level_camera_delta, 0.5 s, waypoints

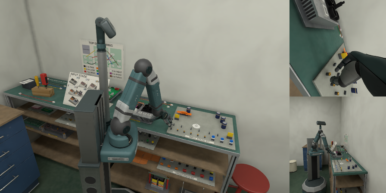R 232 817 1144, 50 86 -8, 27 -7 96, 9, tips 15 30 125, 16 63 125, 6 43 74. Base. Camera 867, 2 45 89, 100 -4 0

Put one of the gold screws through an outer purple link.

R502520500500500500500t500501500i499500500m500500500 B500500500
